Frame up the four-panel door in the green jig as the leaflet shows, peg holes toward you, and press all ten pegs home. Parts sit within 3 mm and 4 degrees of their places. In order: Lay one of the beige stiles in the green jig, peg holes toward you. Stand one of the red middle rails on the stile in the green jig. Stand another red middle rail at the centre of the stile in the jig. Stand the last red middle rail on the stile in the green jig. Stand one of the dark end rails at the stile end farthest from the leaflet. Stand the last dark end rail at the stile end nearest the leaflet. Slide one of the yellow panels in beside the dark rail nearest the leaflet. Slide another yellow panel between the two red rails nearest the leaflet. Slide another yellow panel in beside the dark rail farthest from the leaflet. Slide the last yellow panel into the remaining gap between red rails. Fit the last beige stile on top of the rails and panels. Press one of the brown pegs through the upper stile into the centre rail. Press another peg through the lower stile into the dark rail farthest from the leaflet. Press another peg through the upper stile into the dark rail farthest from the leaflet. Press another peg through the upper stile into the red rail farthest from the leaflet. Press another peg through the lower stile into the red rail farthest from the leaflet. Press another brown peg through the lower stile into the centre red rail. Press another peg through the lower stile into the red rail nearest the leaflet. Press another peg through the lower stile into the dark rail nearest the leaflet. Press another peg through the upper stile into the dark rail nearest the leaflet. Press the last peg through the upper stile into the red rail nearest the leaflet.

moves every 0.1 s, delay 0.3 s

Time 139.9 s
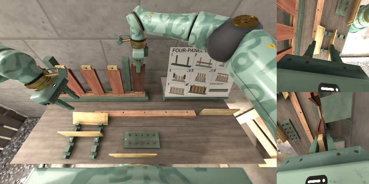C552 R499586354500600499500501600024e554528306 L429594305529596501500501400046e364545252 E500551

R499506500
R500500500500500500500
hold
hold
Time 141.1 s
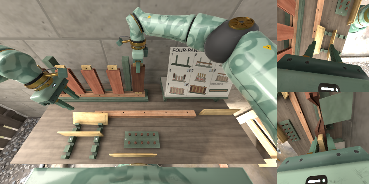C552 R499587354500600499500501600024e553528306 L429594305529596501500501400046e364545252 E500551

hold
R500499499
R501501499
R501504499
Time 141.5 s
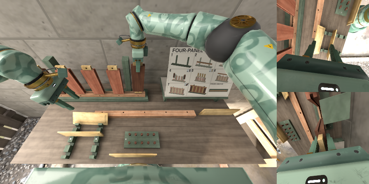C552 R499586354500600499500501600024e553527306 L429594305529596501500501400046e364545252 E500551

R501505500
R500504500
R500504499
R500505499
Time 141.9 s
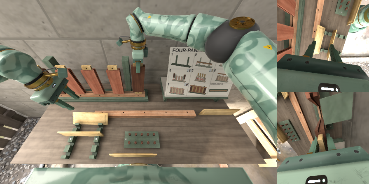C552 R499587354500600499500501600024e553528306 L429594305529596501500501400046e364545252 E500551

R500505499
R500505499
R500504499
R500504499
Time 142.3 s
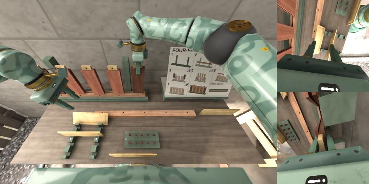C552 R499590354500600500500500600024e553529306 L429594305529596501500501400046e364545252 E500551

R500504499
R500505499
R500505499
R500504499
